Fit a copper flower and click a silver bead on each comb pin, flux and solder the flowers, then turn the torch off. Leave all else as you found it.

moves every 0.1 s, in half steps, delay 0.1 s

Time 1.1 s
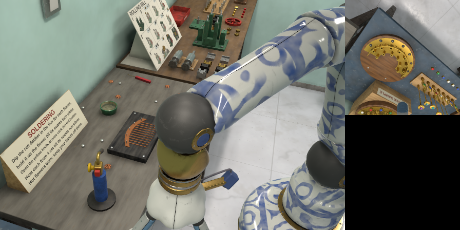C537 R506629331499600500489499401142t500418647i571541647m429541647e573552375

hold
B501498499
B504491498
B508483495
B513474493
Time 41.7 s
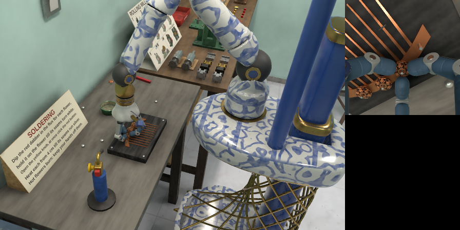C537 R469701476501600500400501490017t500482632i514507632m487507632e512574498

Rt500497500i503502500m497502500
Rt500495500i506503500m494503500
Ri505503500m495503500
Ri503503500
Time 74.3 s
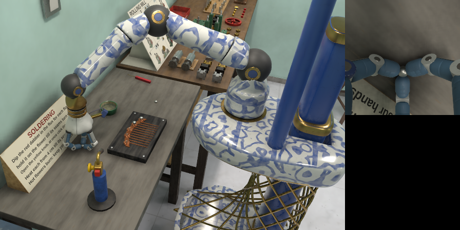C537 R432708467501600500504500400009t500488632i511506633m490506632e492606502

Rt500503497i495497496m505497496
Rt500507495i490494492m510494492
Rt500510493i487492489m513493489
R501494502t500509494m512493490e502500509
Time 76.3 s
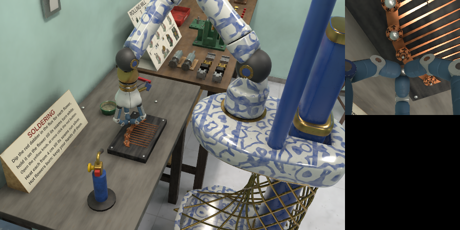C537 R470693484499600500527500404007t500489632i511505632m491505631e518575520

R507522502
R505526503
R504524502e488514505
R503520500
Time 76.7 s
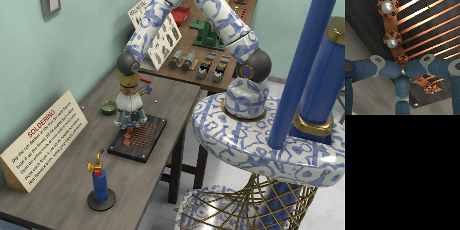C537 R471698485499600499527500404007t500489632i510505632m490505631e515578520

R501514502
hold
hold
R499492498
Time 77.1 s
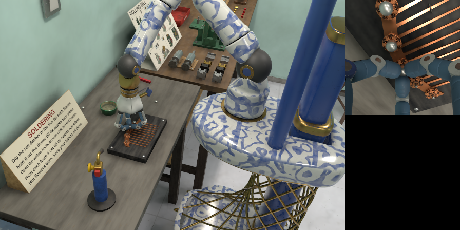C537 R471699485499600499527500404007t500489631i510505632m490505631e515578521

R497476497
R497468497
R497470497
R499482498
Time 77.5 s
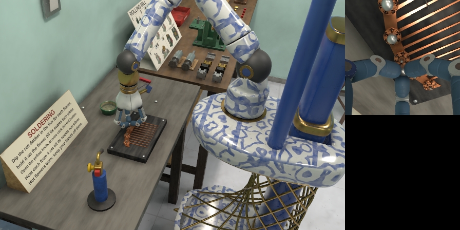C537 R470694484499600500527500404007t500489631i510505632m490505631e518576520

hold
R500498500
hold
R500502500
R501512502
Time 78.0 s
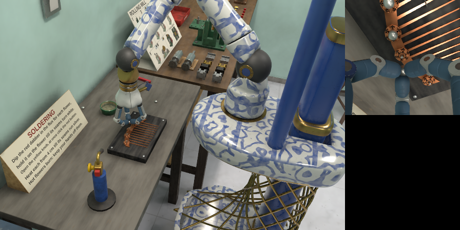C537 R470693484499600500527500404007t500489631i510505632m490505631e518575520

R501522502
R501526502
R500526503
R500520500
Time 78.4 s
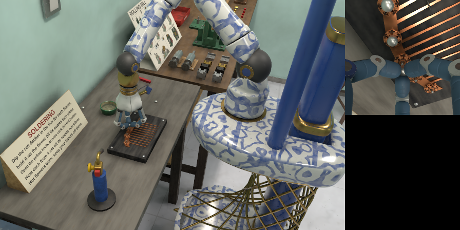C537 R470698485500600499527500404007t500489632i510505632m490505631e515578520

R500514500
R500508500
hold
hold
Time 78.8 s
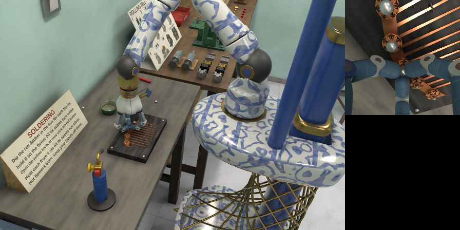C537 R470700485499600500527500404007t500489631i510505632m490505631e514579520

hold
R500510500t500511492i483492486m516492487
R500516500t500512491i482492485m517491486
R500520500t500512492
R500524500t500512492i482490486
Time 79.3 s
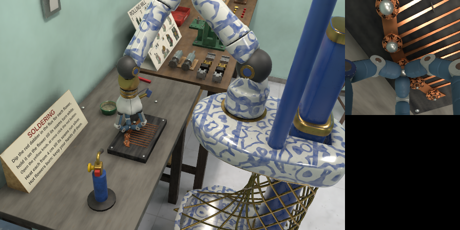C537 R470700485499600500527500404007t500489631i511506631m490506631e514579520

hold
hold
R499514498
R499504498
R500500500
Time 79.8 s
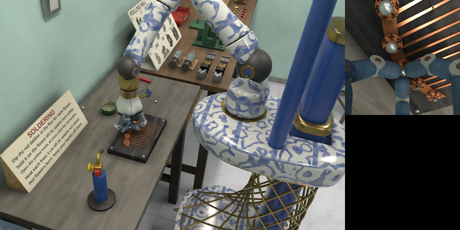C537 R470700485499600500527500404007t500489631i511505631m491505631e514579520

R500496500
R499496498
R499496498
hold
hold
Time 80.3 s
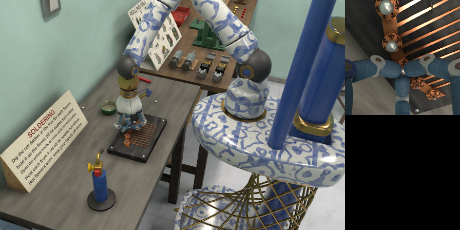C537 R470700485500600500527500404006t500489632i510505632m491505632e514579520

Rt500507495i490495493m509495493
Rt500500499i499500500m501500500
Rt500499500i501500500m499500500
R500498500t500498500i502501500m498501500
Rt500497500i502501500m497502500
Rt500497500i503502500m497502500
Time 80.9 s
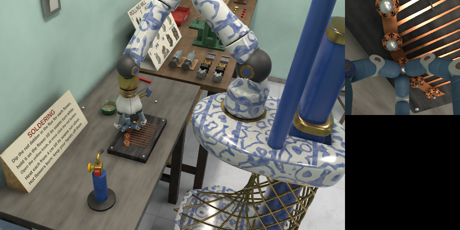C537 R470699485499600500527500404008t500488632i512505633m490505632e514578520

Rt500494500i505504500m494504500
hold
hold
Rm498501501
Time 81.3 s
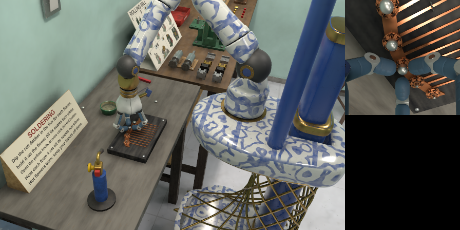C537 R470699485499600500527500404021t500481632i516509633m484509632e514578520

R500488500
R500468500
R508462519t500500501
R522474552500498500500
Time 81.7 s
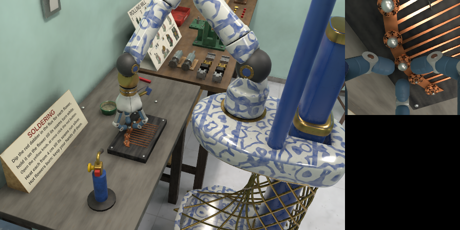C537 R470696485499600500527500404023t500481632i517509633m483510633e516577520

R532490580
R535504593e548492549
R538512596500498500500e545500551
R538516596
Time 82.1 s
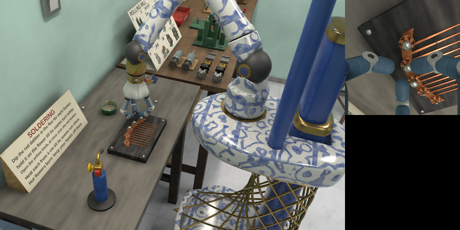C537 R477694502499600499528500404023t500481633i517509633m483510633e529573530

R539516595502498499500
R539514595
R536514594
R535514590500498500500
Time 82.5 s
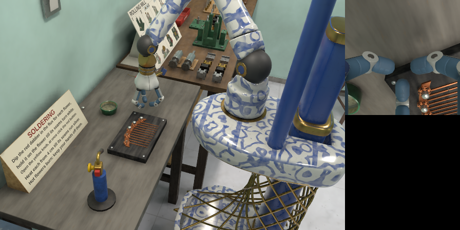C537 R486697523500600500529500404023t500481633i517509633m483510633e538573539

R530512574
R522508555
R511504532
hold
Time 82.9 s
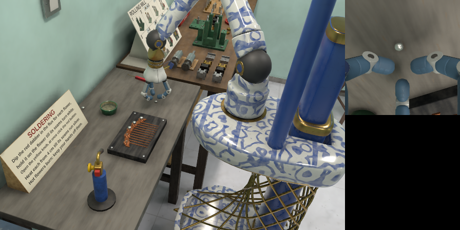C537 R492699537500600500530500405023t500481633i517509633m483510633e544575544

R501500502
hold
hold
R501512502
